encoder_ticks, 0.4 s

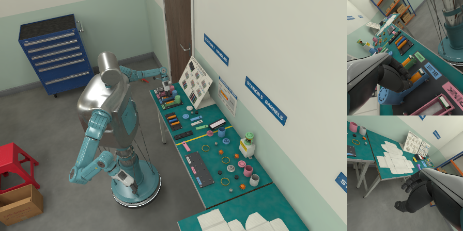R joints -22 50 63 132 59 -101 23, 287 -521 330, 1 0 -100, 91 -42 1, 38, tips 15 20 125, 21 73 125, 4 73 125. L joints -16 46 30 75 87 -85 -96, 258 534 54, 0 0 -100, -50 86 0, 5, tips 15 -36 124, 21 -54 125, 4 -57 125. Torso joints 398. Base. Camera 712 -1126 1536, -17 68 -71, 98 17 -7
1803,2614,2763,3551,2717,899,2307,38,15,20,125,21,73,125,4,73,125,1861,2573,2394,2900,3040,1076,959,5,15,-36,124,21,-54,125,4,-57,125,398,0,0,2048

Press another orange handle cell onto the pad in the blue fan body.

1804,2616,2761,3554,2717,897,2311,38,15,20,125,21,73,125,4,74,125,1875,2571,2381,2872,3037,1082,939,0,15,-41,124,21,-52,125,4,-55,125,397,0,0,2048
